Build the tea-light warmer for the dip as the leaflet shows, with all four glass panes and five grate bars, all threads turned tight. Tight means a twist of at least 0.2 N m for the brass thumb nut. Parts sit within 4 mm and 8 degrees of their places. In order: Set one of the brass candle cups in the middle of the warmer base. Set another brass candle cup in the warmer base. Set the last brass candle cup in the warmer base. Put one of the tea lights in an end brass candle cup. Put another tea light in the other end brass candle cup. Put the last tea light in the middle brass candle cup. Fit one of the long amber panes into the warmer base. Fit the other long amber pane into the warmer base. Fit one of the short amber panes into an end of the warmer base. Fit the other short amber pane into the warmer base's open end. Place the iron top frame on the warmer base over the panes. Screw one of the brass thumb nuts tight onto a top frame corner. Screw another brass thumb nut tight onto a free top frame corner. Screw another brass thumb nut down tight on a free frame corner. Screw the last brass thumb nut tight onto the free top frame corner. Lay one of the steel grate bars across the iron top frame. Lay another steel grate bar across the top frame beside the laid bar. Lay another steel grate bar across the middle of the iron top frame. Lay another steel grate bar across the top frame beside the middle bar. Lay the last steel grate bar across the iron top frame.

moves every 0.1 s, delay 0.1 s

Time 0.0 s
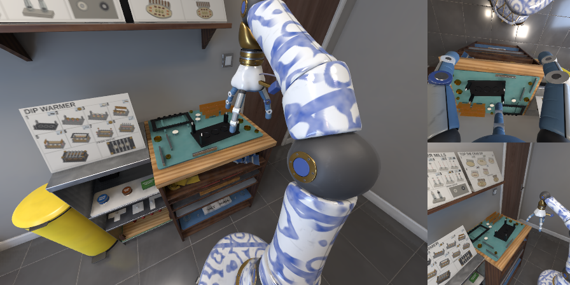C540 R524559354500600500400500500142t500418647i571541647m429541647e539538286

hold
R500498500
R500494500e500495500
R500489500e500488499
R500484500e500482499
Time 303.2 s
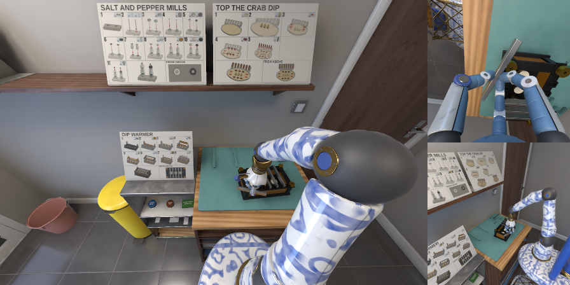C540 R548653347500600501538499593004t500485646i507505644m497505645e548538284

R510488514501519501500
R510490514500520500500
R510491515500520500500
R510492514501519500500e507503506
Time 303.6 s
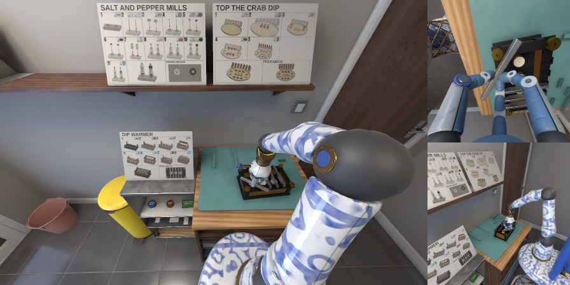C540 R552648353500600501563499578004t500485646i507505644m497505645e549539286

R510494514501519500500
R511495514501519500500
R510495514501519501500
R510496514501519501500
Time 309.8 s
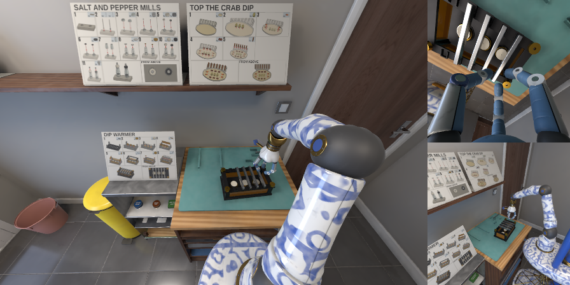C540 R564646369494600499600506507025t500479647i518511647m482510647e558545298

B500460500
B500469500
B500480500
B500492500
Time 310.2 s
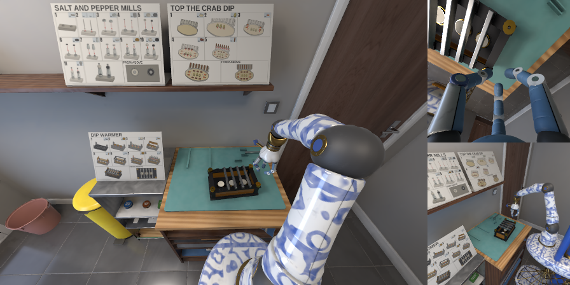C540 R564646369494600499600507507025t500479647i518511647m482510647e557545298

hold
hold
hold
hold
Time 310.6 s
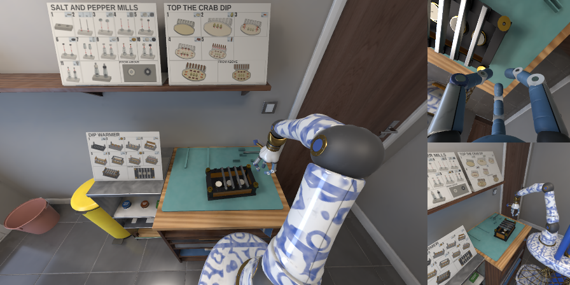C540 R564646369494600499600506507025t500479647i518511647m482510647e558545298

hold
R501496506501496500500t500497500i502501500m498502500
R502493513502492500500
R503499521503487499500t500498500i502501500m498501500
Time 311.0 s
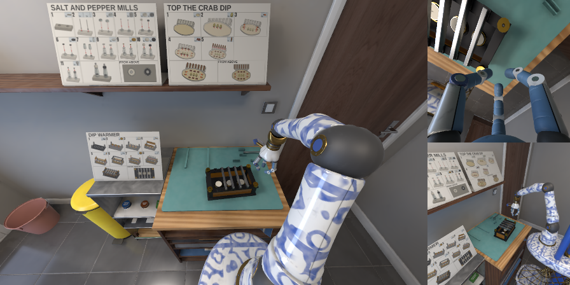C540 R565644372494600500599506513029t500477647i519511647m481511647e558546299

R504507527504484499500
R505512530505482499500
R505513530506481499500
R505513530506481498500
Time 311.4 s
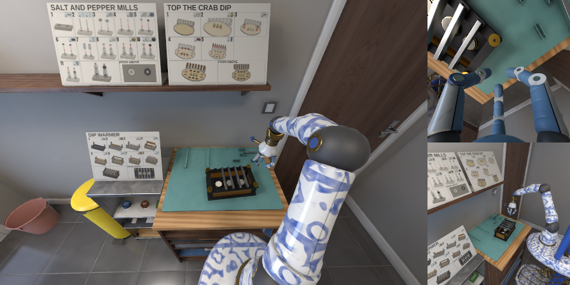C540 R566648382494600504594504534030t500476647i520512647m480511647e561550305

R505513530505481498500
R504514530505482497500
R505514529506482497500
R505513529506482497500
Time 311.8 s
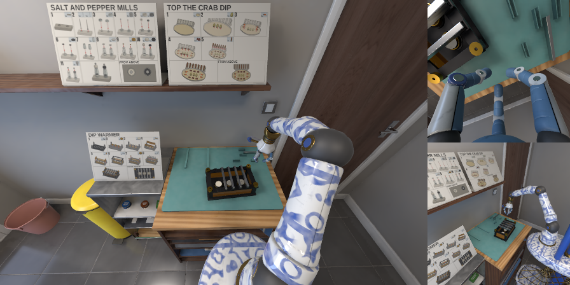C540 R568653395496599509581498559030t500476647i520512647m480511647e565558313

R505513530505482497500
R504514531505481497500
R504514530505481496500
R505513529505482496500e507525516
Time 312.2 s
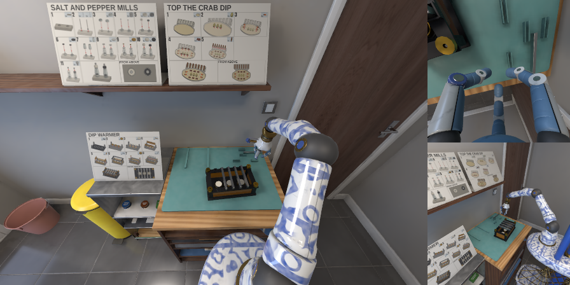C540 R571659408496599515562491578030t500476647i520512647m480511647e568567321

R505513530505482496500
R505514530505482496500
R504514530506482495500
R505513529506482495500
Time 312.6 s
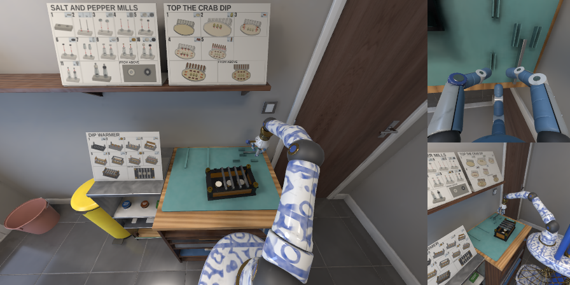C540 R573665420497598520538483591030t500476647i520512647m480511647e570579329

R505514530505482495500
R505514531505482495500
R504515529505483494500
R503517522504487495500
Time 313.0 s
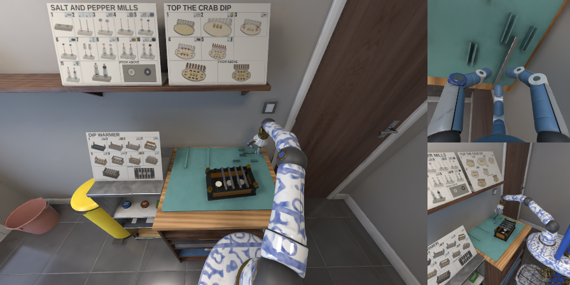C540 R575671433498597525511475596030t500476647i520512647m480511647e568594337

R502518515503491497500
R502511508502496498500
hold
R500500501
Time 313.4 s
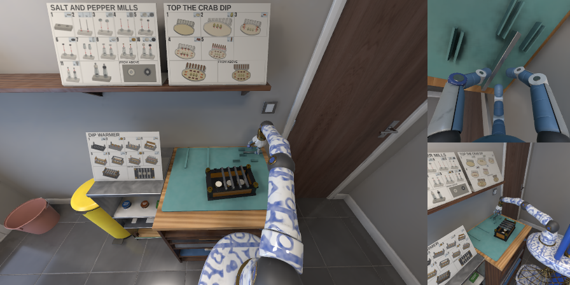C540 R576677439499596528499472596030t500476647i520512647m480511647e564606341

R500500500
hold
hold
hold
